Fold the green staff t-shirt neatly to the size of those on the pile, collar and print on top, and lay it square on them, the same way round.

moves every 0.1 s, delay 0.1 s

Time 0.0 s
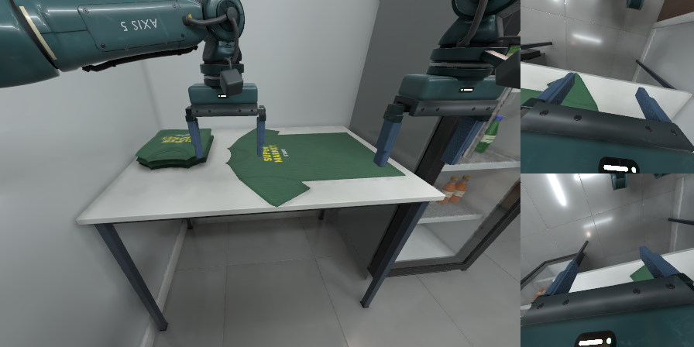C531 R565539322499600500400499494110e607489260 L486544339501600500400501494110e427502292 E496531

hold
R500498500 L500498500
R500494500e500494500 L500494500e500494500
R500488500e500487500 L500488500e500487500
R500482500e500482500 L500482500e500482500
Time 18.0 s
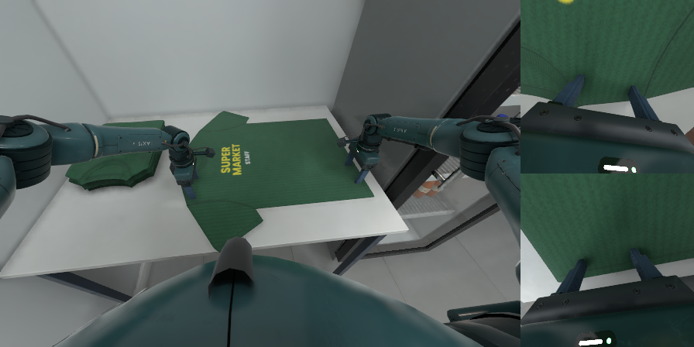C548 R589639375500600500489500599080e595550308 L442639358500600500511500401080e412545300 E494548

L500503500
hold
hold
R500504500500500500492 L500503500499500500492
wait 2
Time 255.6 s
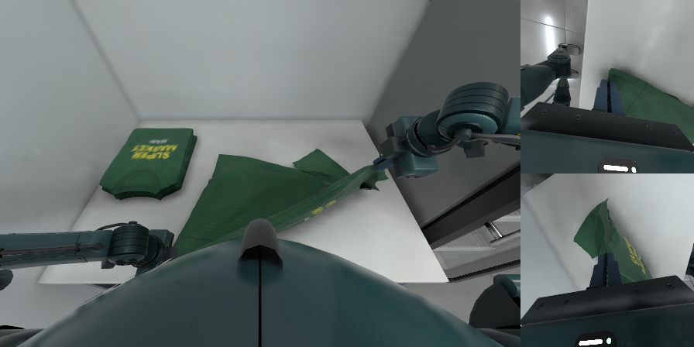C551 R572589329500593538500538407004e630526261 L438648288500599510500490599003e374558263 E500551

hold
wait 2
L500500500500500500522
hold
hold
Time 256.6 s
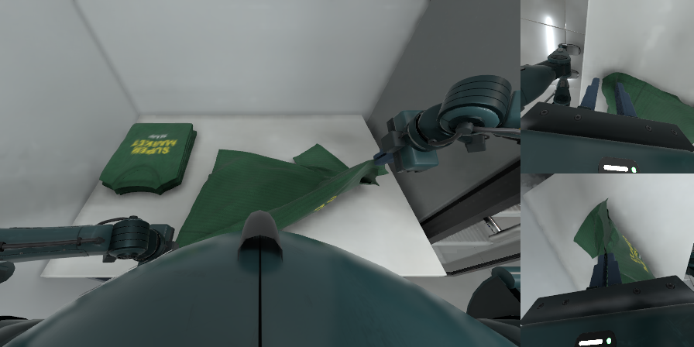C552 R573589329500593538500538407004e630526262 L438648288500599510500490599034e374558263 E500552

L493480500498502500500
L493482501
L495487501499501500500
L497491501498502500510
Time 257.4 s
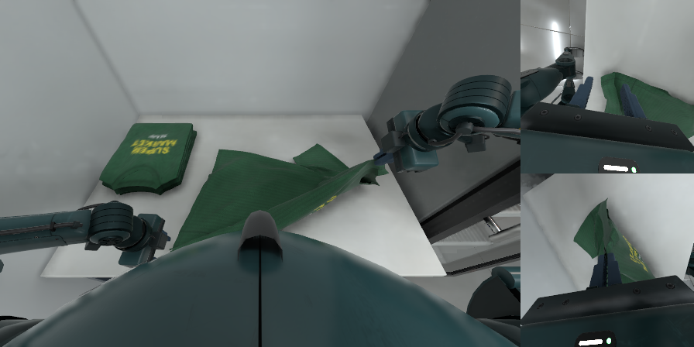C552 R573589330500593538500538407004e630526262 L434638290500600506506494600050e371551260 E500552

L501501516499505500500
L502501518499505500500
L502502521498505500500e507500517
L502503524498505500500
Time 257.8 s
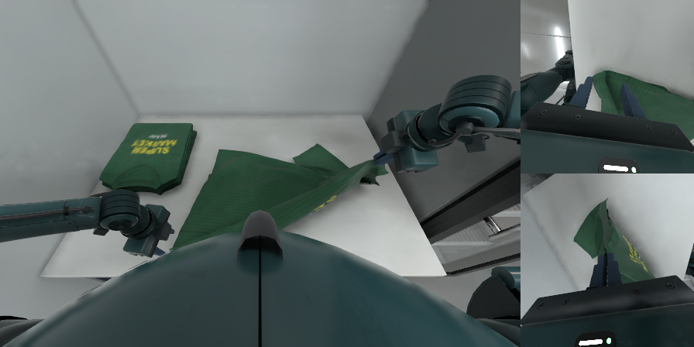C552 R573589330500593538500538407004e630526262 L435638296500600503514497599050e372552264 E500552

L502504527498505500500
L502505527498505500500
L502503518
L501501507500501500500
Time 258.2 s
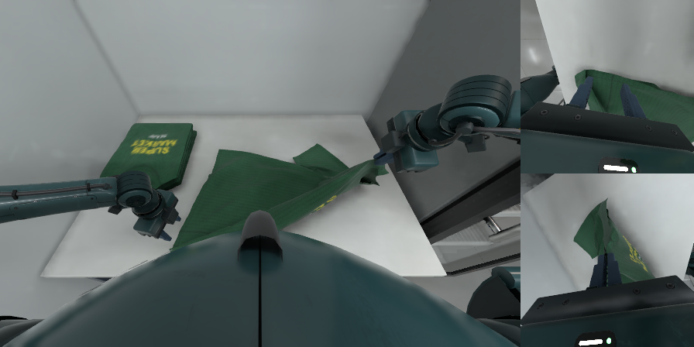C552 R573589329500593538500538407004e630526262 L436640307500600500521500598050e376553272 E500552

hold
hold
hold
L505508496500499500500
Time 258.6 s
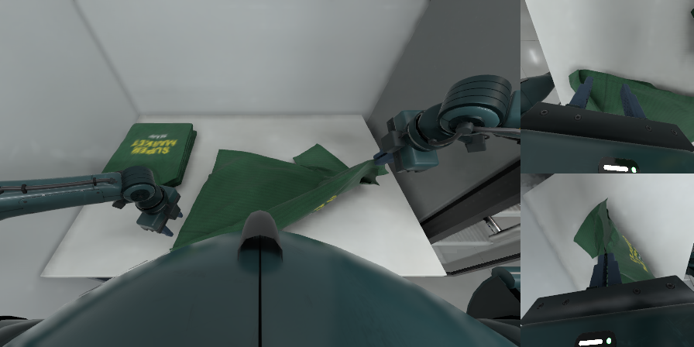C552 R573589330500593538500538407004e630526262 L436640309500600500522500598050e377554273 E500552

L509515494500498500500
L509517494500497500500
L507514496500496500500
L506512496500497500500
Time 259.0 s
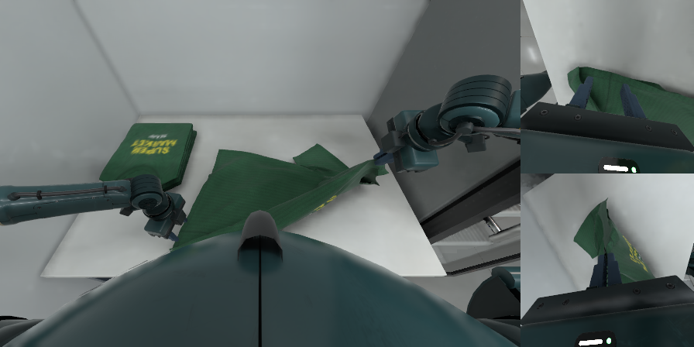C552 R572589329500593538500538407004e630526262 L439646307500600500519500598050e379557274 E500552

L504511497500498500500
L503511498
L503510499500498500500
L502508499
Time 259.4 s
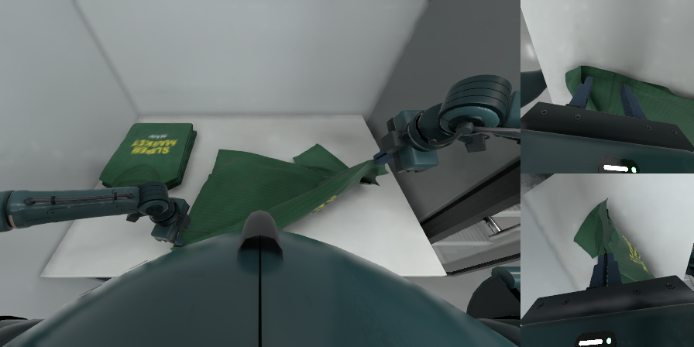C552 R573589330500593538500538407004e630526262 L441651306500600500516500599050e381560276 E500552

L501506499500499500500
L500504500
hold
hold
R502502496
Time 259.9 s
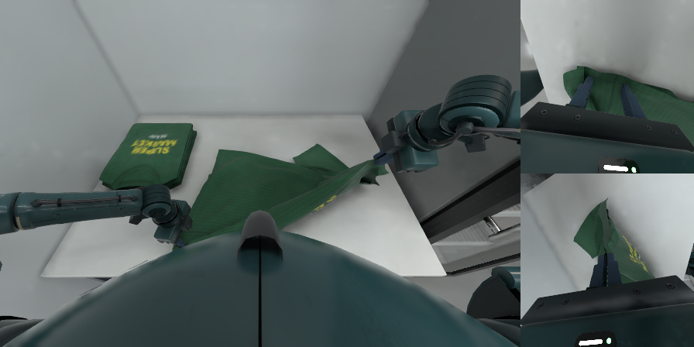C552 R572589330500593538500538407004e630526262 L441653306500600500514500599050e381561276 E500552

R504505492
R506508486
R508511482
R509514479
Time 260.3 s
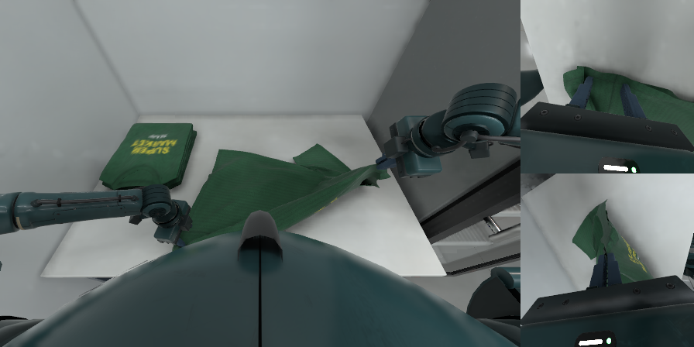C552 R574591326500593538500538407004e632528258 L441653306500600500514500599050e382561276 E500552

R510516477
R510517477499500500500
R510517478
R509517479
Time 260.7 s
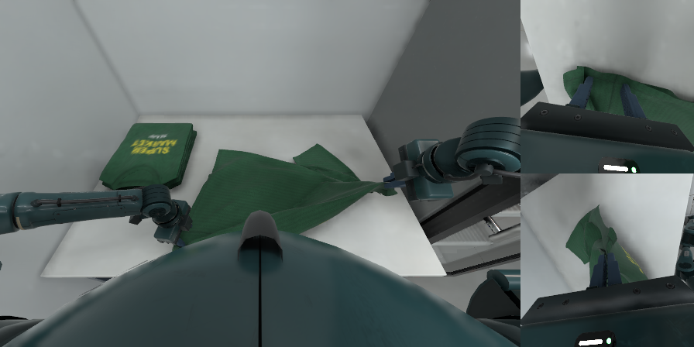C552 R578597317500593538500538407004e634534247 L441653306500600500514500599050e381561276 E500552

R508517480
R508519480499500500500
R508520481498500500500
R508520482497500500500
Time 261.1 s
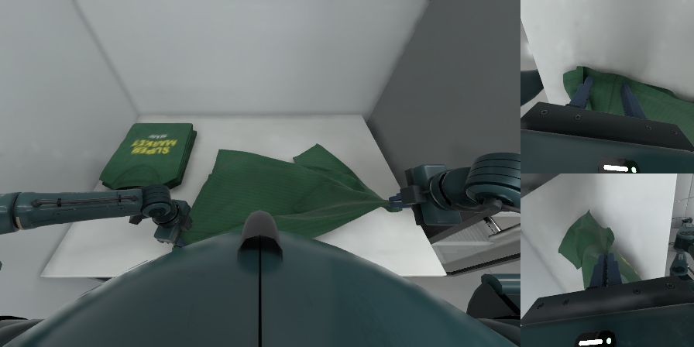C552 R582605308500593537500537407004e635539236 L441653306500600500514500599050e382561276 E500552

R507520482497500500500e500499487
R507520482497500500500
R506521483497500500500
R506521485497500500500
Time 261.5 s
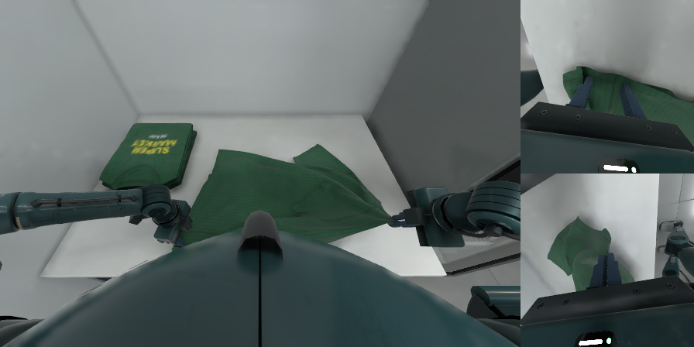C552 R585614300500594533500533406004e635539229 L441653306500600500514500599050e382561276 E500552

R506521486496500500500
R505521487496500500500e501496504
R504521489497500500500e501495507
R504521490498500500500
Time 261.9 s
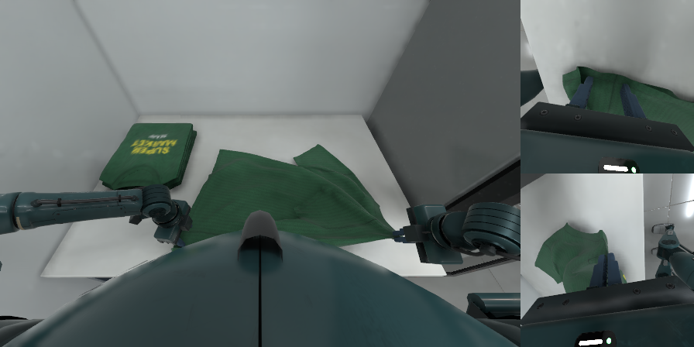C552 R588623294500596528500528404004e635539228 L441653306500600500514500599050e381561276 E500552

R504521491498500500500
R504521491497500500500
R503520492
R503520492498500499500
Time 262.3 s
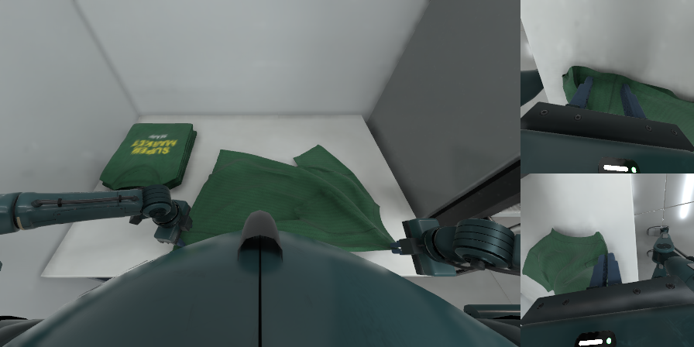C552 R590633289499597525501525403004e635538232 L441653306500600500514500599050e382561276 E500552

R502520493498500500500
R502519495498500500500
R502516497498500500500
R501512497
